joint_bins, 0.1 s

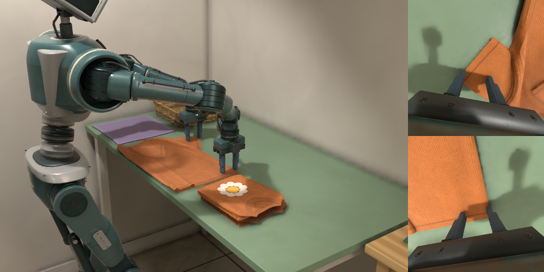R joints 80 31 -111 76 -92 63 -46, 515 -194 820, -1 0 -100, 100 4 -1, 46. L joints 72 19 -95 55 81 -72 129, 569 150 819, 1 1 -100, -100 0 -1, 46. Torso joints 446. Base. Camera -414 -1523 1579, 49 79 -36, 85 -53 -1

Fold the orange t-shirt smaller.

127 128 128 127 128 127 128 107 128 128 128 127 128 128 128 108 128 128 128 128
